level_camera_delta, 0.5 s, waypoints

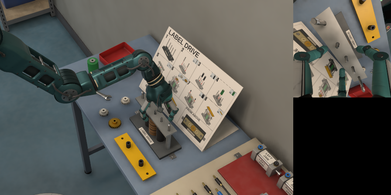R 49 1140 973, 0 100 0, -88 0 48, 86, tips 0 -51 153, 44 26 152, -44 25 153. Base. Camera 1263, 0 74 68, 100 -1 0

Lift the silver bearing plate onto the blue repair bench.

R500500500500500500478t500512500i490494500m510494500 B500500500
